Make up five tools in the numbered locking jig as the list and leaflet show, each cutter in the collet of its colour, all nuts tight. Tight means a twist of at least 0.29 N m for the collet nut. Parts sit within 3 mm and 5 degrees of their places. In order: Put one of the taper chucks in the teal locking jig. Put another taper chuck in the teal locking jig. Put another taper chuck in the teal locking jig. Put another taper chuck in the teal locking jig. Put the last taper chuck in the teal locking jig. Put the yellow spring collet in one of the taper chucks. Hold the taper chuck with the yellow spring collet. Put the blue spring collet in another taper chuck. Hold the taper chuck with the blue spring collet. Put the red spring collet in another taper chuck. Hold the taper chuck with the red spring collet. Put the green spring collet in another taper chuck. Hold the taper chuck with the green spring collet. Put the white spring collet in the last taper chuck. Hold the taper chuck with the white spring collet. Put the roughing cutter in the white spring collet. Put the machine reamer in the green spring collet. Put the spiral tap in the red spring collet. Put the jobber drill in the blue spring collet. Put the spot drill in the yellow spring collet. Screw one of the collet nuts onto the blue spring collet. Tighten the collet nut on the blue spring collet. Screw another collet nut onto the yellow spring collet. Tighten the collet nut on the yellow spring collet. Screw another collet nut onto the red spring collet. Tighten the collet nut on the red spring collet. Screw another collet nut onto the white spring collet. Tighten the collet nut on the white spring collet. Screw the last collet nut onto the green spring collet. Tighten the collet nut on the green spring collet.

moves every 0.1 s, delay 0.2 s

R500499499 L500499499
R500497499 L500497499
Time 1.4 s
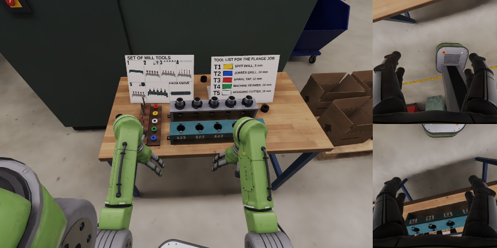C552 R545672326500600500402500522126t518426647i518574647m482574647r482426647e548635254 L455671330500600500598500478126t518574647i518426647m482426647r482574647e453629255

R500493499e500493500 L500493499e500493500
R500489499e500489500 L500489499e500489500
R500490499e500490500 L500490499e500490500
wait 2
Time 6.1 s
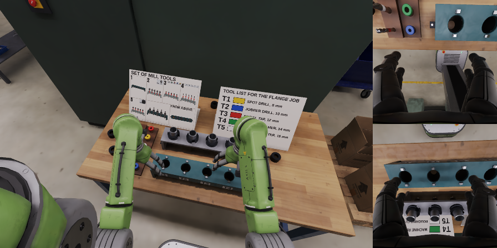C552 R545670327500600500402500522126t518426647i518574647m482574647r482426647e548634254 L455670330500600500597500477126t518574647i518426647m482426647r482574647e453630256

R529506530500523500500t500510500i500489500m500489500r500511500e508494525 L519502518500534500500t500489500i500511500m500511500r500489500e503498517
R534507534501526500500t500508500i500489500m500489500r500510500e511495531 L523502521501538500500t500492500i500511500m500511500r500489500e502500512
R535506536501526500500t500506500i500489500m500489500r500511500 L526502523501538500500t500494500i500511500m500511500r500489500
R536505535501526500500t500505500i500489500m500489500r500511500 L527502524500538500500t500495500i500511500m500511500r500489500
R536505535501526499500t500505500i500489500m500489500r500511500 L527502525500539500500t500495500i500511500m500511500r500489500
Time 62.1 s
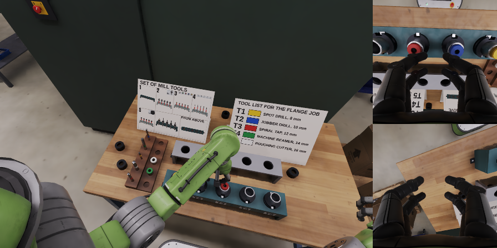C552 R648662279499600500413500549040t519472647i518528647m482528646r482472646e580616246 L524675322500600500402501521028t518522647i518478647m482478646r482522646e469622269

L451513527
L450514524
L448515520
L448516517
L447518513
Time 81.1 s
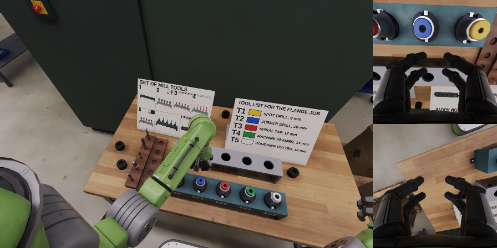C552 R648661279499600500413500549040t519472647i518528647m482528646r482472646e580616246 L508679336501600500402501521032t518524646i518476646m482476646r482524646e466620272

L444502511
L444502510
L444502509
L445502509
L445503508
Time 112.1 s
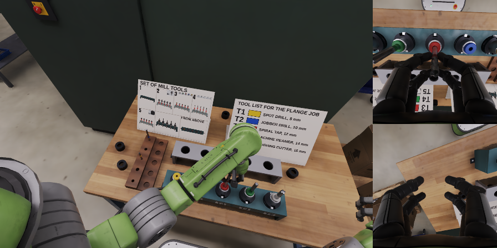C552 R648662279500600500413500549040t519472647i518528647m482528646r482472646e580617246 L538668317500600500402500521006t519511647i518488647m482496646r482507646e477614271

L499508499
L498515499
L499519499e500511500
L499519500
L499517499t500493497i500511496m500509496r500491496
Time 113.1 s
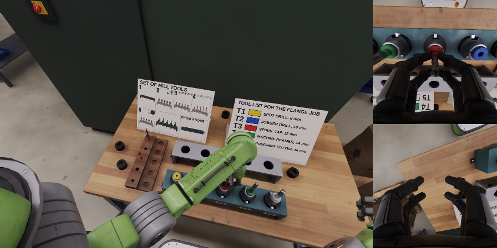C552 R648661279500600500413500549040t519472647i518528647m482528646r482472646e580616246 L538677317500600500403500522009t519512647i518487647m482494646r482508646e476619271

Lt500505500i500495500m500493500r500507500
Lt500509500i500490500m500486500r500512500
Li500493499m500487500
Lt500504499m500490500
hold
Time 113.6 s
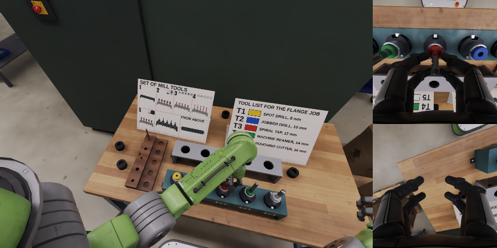C552 R648661279500600500413500549040t519472647i518528647m482528646r482472646e580616246 L538677317501600500403500522024t519520647i518480647m482485646r482517646e476619271

L498500501
L496499509r500501500
L492498520t500499500i500501500m500501500r500499500
L488497534t500497499i500504499m500505499r500495499
L484497545500500500500t500499500i500501500m500501500r500499500
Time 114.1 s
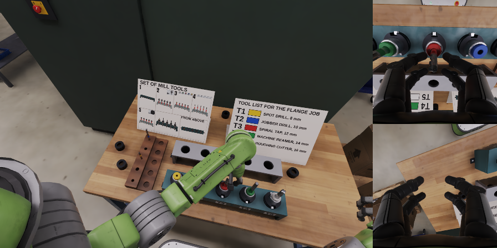C552 R648661279500600500413500549040t519472647i518528647m482528646r482472646e580616246 L537677320501600500403500522028t519522646i518478646m482478646r482522646e476619271

L481496551t500498499i500503499m500504499r500496499
L479496552t500501501i500499501m500498501r500502501
L474496550
L468497547
L460498542m500499500r500501500
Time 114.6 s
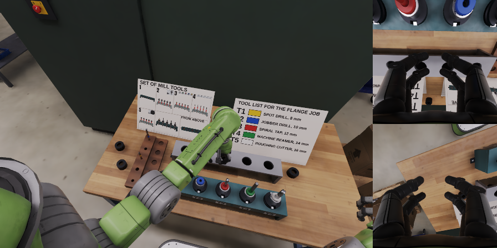C552 R648661279500600500413500549040t519472647i518528647m482528646r482472646e580616246 L529676343500600499403501522025t519520646i518480646m482481646r482519646e479616283

L455499537
L451500531
L448501527
L447500525
L447500525
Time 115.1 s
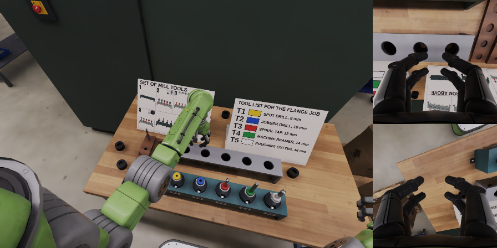C552 R648661279500600500413500549040t519472647i518528647m482528646r482472646e580616246 L508675363501600500403501522026t519521647i518479647m482479647r482521647e474615294

L448501524
L448501524500499501500
L447501524
L447501525
L448501524
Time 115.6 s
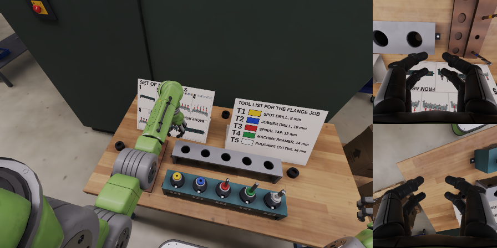C552 R648661279500600500413500549040t519472647i518528647m482528646r482472646e580616246 L482676377500600499402501522026t519521647i518479647m482479647r482521647e464615301

L448502524
L451508522
L456516520
L466526515
L476533511
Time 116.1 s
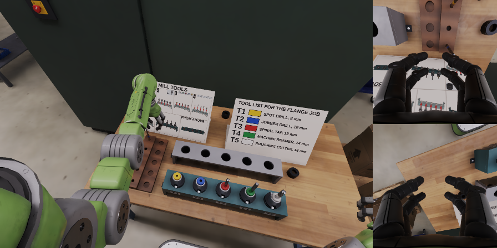C552 R648661279500600500413500549040t519472647i518528647m482528646r482472646e580616246 L456679389500600499402501522026t519521647i518479647m482479647r482521647e455611311

L487532505
L495525502
L500514499
hold
hold
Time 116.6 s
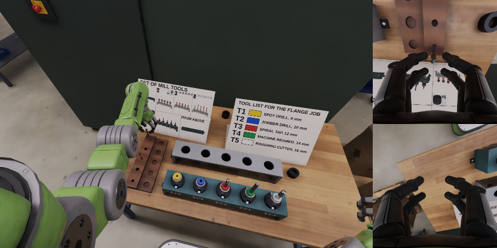C552 R648661278500600500413500549040t519472647i518528647m482528646r482472646e580616245 L447693393500600499402500522026t519521647i518479647m482479647r482521647e450610319

hold
hold
hold
L500506499t500499500i500501500m500501500r500499500
L501513499t500495498i500506498m500506498r500493498
L501520498t500498500i500502500m500502500r500498500
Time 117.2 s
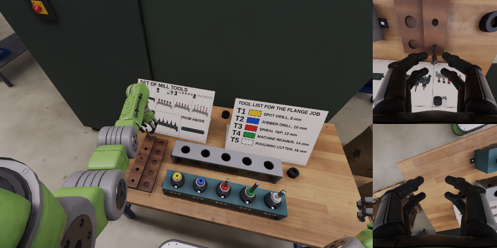C552 R648661279500600500413500549040t519472647i518528647m482528646r482472646e580616246 L448694393500600500402500522026t519521647i518479647m482479647r482521647e450611319

L501521499t500498500i500502500m500502500r500498500
L500519499t500496499i500506498m500506498r500494498
L499513499t500497500i500504500m500503500r500497500
L499506499t500496501i500503501m500503501r500497501
L499501498501500500500i500502501m500501501r500498501
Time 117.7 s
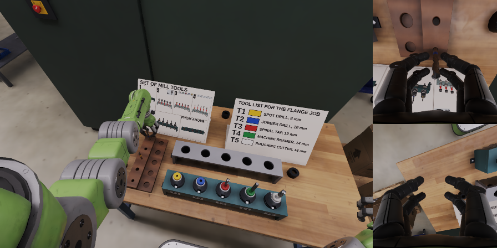C552 R648661279500600500413500549040t519472647i518528647m482528646r482472646e580616246 L448703393500600499402500522018t519517646i518483646m482483646r482516646e450609323

Lt500496501i500504501m500503501r500496501
Lt500495500i500505500m500504500r500495500
Lt500494499i500505500m500504500r500495500
L500499498t500499500i500501500m500505500r500494500
Lt500500499m500505500r500495500
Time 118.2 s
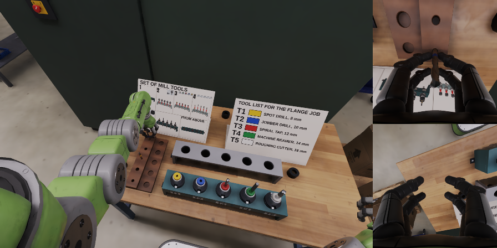C552 R648661278500600500413500549040t519472647i518528647m482528646r482472646e580616246 L448705394500600500402500522008t519512647i518488647m482487647r482511647e450609323

Lm500505500r500496500
Lt500497499i500504499m500501499r500498499
Lt500493498i500509497m500506497r500493497
Lt500492497i500511496m500508496r500491495
Lr500492496
hold
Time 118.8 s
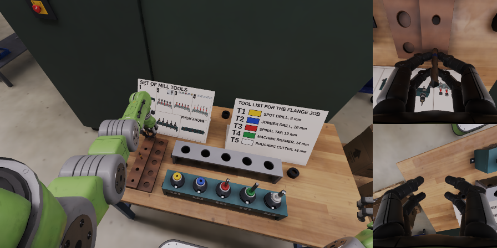C552 R648661278500600500413500549040t519472647i518528647m482528646r482472646e580616246 L448705394500600500402500522006t519511647i518488647m482492646r482505647e450609323

L500498497
hold
hold
hold
L500491497
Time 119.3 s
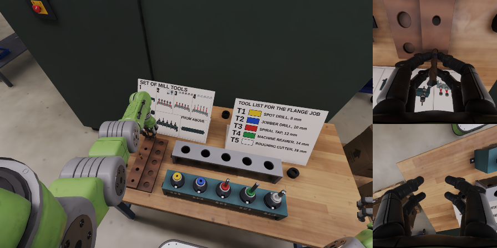C552 R648661278500600500413500549040t519472647i518528647m482528646r482472646e580616246 L448705393500600500402500522005t519510647i518489647m482493646r482504646e450610322

L502482496
L507473490
L512467484e506514474
L520466474
L528468467
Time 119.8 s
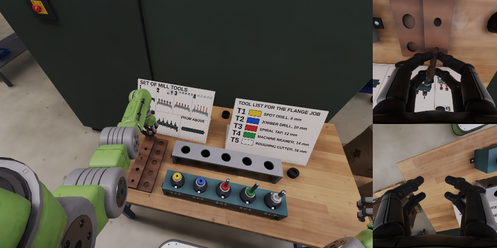C552 R648661278500600500413500549040t519472647i518528647m482528646r482472646e580616245 L450699392500600501402500522005t519510647i518488647m482493646r482504646e451613317

L533474462
L535478461
L536482459
L537484458
L537485458
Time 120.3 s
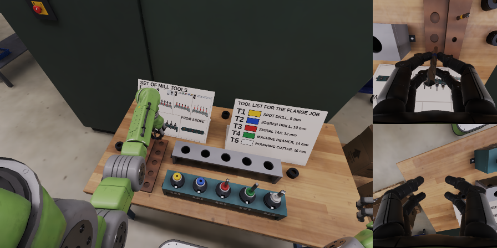C552 R648662279500600500413500549040t519472647i518528647m482528646r482472646e580617246 L463684376500600502402499522005t519510647i518488647m482493646r482504646e456621298

L537486458
L537486459
L538486459
L538485459
L538486459
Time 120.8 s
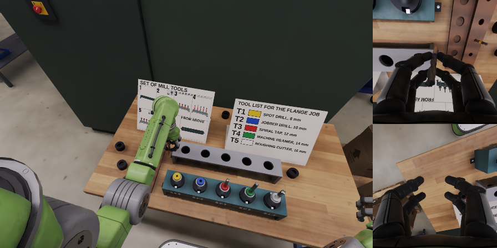C552 R648662279500600500413500549040t519472647i518528647m482528646r482472646e580617246 L482676355499600502402499522005t519510647i518488647m482493646r482504646e460622281

L538486460
L538486460
L537486460
L535488463
L528492471
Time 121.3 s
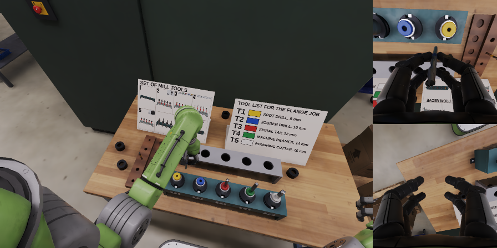C552 R648662279500600500413500549040t519472647i518528647m482528646r482472646e580617246 L501669335500600501402499522005t519510647i518488647m482493646r482504646e462619269

L519496479e504501497
Re501501500 L509500489e502505499
L503501496
hold
hold
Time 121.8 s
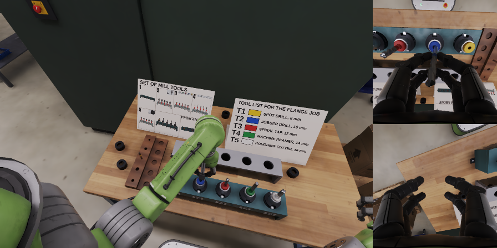C552 R648661279499600500413500549040t519472647i518528647m482528646r482472646e580616247 L514664322500600501402499522005t519510647i518488647m482493646r482504646e463617266

hold
Lt500494498i500511495
hold
L498500500
hold
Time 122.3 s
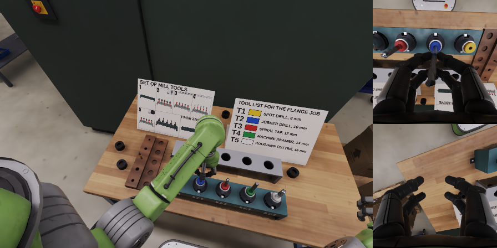C552 R648661279500600500413500549040t519472647i518528647m482528646r482472646e580616246 L514664322500600500402500522005t519510647i518489647m482493646r482504646e463617266

hold
hold
L498502500500501500500
L497504501
L497504501
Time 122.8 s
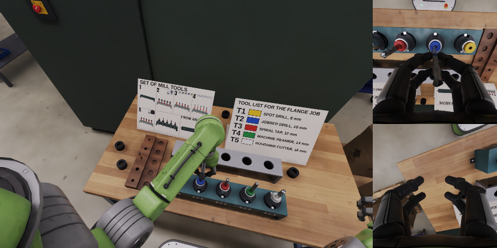C552 R648661279500600500413500549040t519472647i518528647m482528646r482472646e580616246 L514665322500600500402500522005t519511647i518489647m482493646r482504646e463617266

hold
hold
hold
L499503499500500499500
L499508498
L499515498
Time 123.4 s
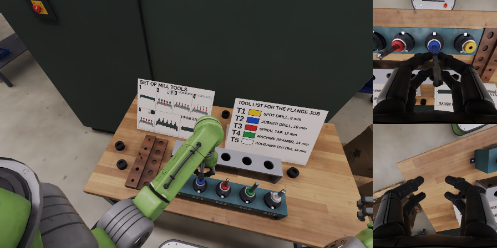C552 R648661279500600500413500549040t519472647i518528647m482528646r482472646e580616246 L513666323500600500403500522005t519511647i518489647m482493646r482504646e463617266

L499519499
L499520500
L499518499t500495498i500507497m500506498r500495498
L499511499500499500500t500498499i500502499m500502499r500498499
Lt500501500i500499500m500499500r500501500
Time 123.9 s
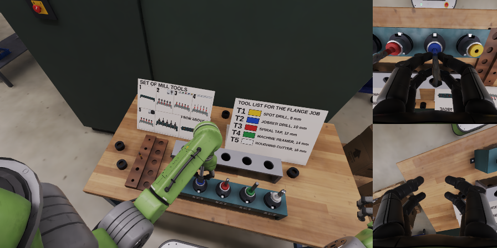C552 R648661279500600500413500549040t519472647i518528647m482528646r482472646e580616246 L514674323500600500403500522005t519511647i518489647m482493646r482504646e463621265

Lt500502500i500499500r500501500
Lt500502500i500499500m500498500r500502500
Lt500503500i500498500m500497500r500502500
Lt500505500i500495500m500494500r500507500
Lt500509499i500491499m500489500r500513500
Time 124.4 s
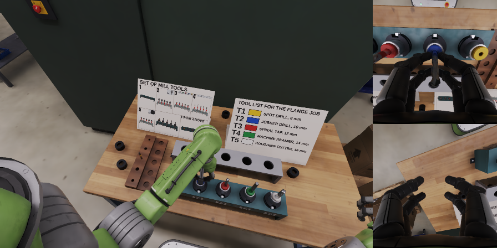C552 R648661279500600500413500549040t519472647i518528647m482528646r482472646e580616246 L514677323500600500402500521010t519513647i518487647m482491646r482506646e463622265

Lt500506499i500493499r500512500
Lr500509500
L498499500i500499500
L495499508
L490498518t500499500i500501500m500501500r500499500
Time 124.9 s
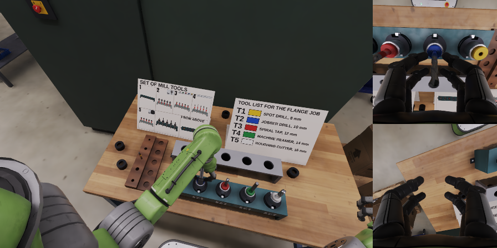C552 R648661279500600500413500549040t519472647i518528647m482528646r482472646e580616246 L514677323500600500402500521026t519521646i518479646m482480646r482519646e463622265

L482498531t500497499i500504499m500505499r500495499
L475499540t500499500i500501500m500501500r500499500
L467501543501500500500
L461503541
L455506535
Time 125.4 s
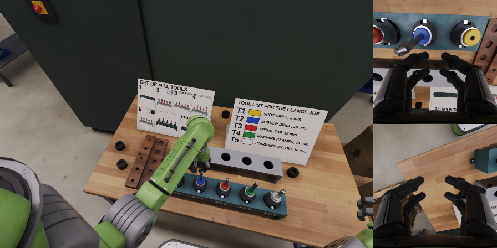C552 R648661279500600500413500549040t519472647i518528647m482528646r482472646e580616247 L508676335500600499402501522022t519519646i518481646m482482646r482518646e464622272

L452508530
L449511525m500499500
L447513521
L446515516
L445516513
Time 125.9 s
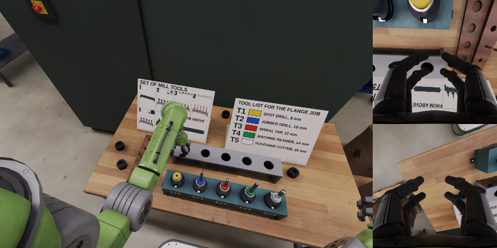C552 R648661279500600500413500549040t519472647i518528647m482528646r482472646e580616246 L486680353501600500402501522023t519520646i518480646m482481646r482519646e461623280

L445516512
L445516511
L447515511
L450515510
L461512508
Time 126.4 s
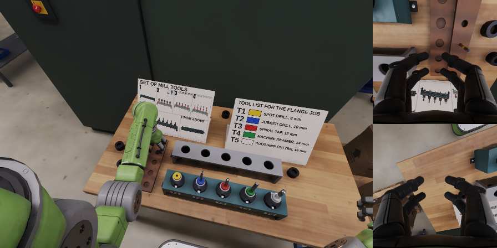C552 R648661279500600500413500549040t519472647i518528647m482528646r482472646e580616246 L459688360501600500402501522023t519520646i518480646m482480646r482519646e454626284

L473509505
L486504502
hold
hold
hold
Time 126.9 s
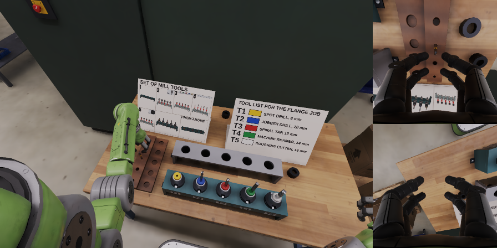C552 R648661279500600500413500549040t519472647i518528647m482528646r482472646e581616246 L442693365501600500402501522023t519520646i518480646m482480646r482519646e449627288

hold
hold
L500506499
L500513498t500496499i500505498m500506498r500494498
L500520498t500499500i500501500m500502500r500498500
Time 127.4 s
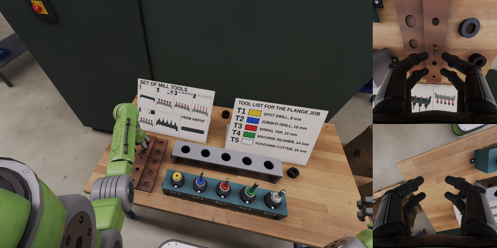C552 R648661279500600500413500549040t519472647i518528647m482528646r482472646e580616246 L441693365500600500402500522023t519520646i518480646m482480646r482519646e449627288

L500522499500500500500t500499500i500502500m500502500r500498500
L500520499t500496499i500506499m500505499r500495499
L499514499t500496501i500503501m500503501r500497501
L499507499i500503501m500503501r500497501
Lt500497501i500502501m500502501r500497501
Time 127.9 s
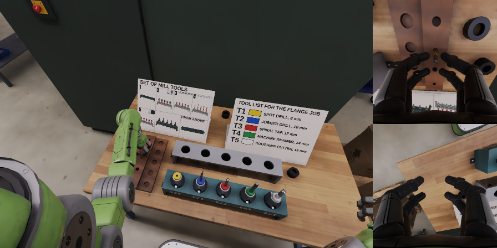C552 R648661279500600500413500549040t519472647i518528647m482528646r482472646e580616246 L442703364500600499402500522018t519517646i518483646m482483646r482516646e449629288

Lt500495500i500504500m500505500r500495500
Lt500494500i500505500m500505500r500495500
Lt500495500i500505500m500505500r500495500
Lt499500500i500499500m500505500r500495500
Lt500500499i500500499m500505500r500495500
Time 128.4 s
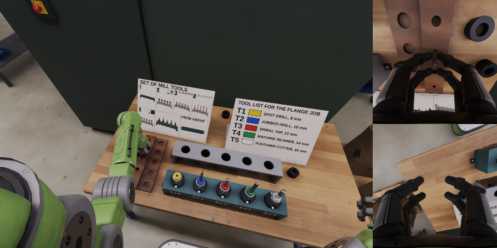C552 R648661279500600500413500549040t519472647i518528647m482528646r482472646e580616246 L442705364500600500402500522006t519510647i518488647m482489647r482510647e449630288

Lt500495498i500505498m500503498r500497498
Lt500491497i500511496m500507496r500493496
Lm500507496r500493496
L500498499
L501491499t500494497
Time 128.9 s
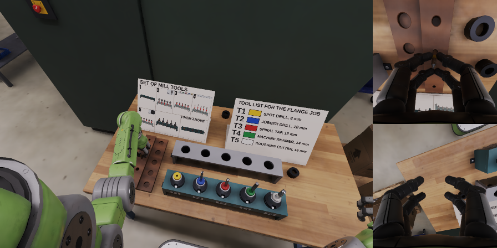C552 R648661279500600500413500549040t519472647i518528647m482528646r482472646e580616246 L442705364500600500402500522004t519509647i518489647m482493646r482506646e449630288

L503483498
L509471495
L517465489
L528462484e509495485
L537464480e511496483
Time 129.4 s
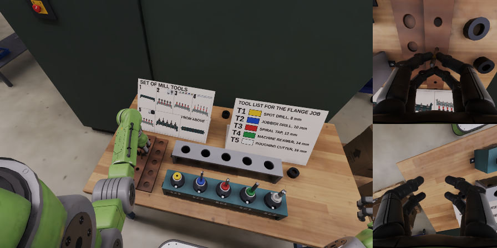C552 R648661279500600500413500549040t519472647i518528647m482528646r482472646e580616246 L443698363500600500402500522003t518508647i518489647m482493646r482506646e449629286

L543468477
L545472476
L546474475
L546474474
L545474472
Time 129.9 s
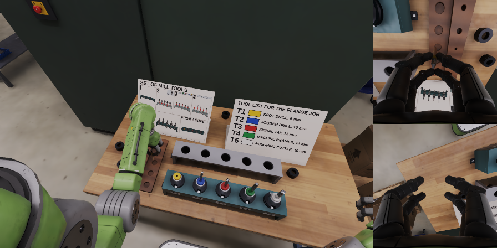C552 R648662279500600500413500549040t519472647i518528647m482528646r482472646e580616246 L462682354500600501402499522003t518508647i518489647m482493646r482506646e454627277

L543474469
L536476464
L528480461
L519487465
L511493474
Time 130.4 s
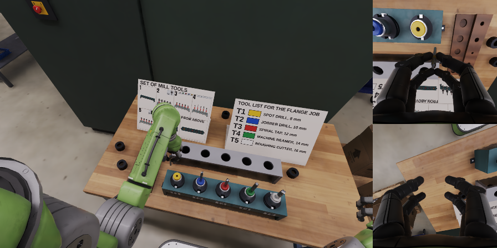C552 R648662279500600500413500549040t519472647i518528647m482528646r482472646e580616246 L484669339500600501402499522003t518508647i518489647m482493646r482506646e457621267

L504497486
L500500495499501500500
L499500499
hold
L499500499
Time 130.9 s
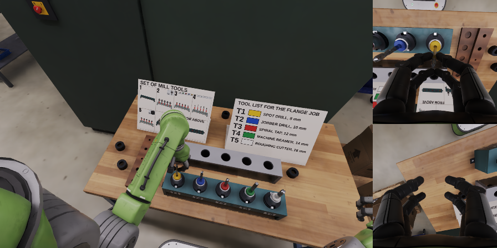C552 R648662279500600500413500549040t519472647i518528647m482528646r482472646e580616247 L490665328500600501402500522003t518508647i518489647m482493646r482506646e456619261

L499503498499499499500
L499505498
L499504498
L499502499
hold
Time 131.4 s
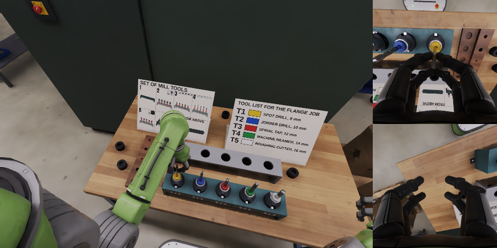C552 R648662279500600500413500549040t519472647i518528647m482528646r482472646e580616246 L490666328500600499402501522003t518508647i518489647m482493646r482506646e456619261

hold
L498499500
L498499500501500500500
hold
hold
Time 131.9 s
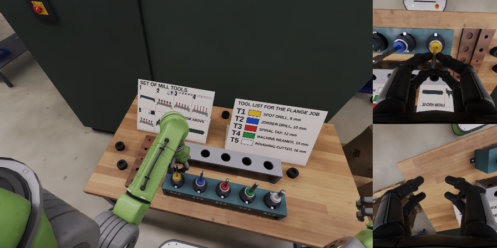C552 R648662279500600500413500549040t519472647i518528647m482528646r482472646e580616246 L490667328500600499402501522003t518508647i518489647m482493646r482506646e456619260

hold
L499504499500500501500
L499509499
L499515499
L499519500
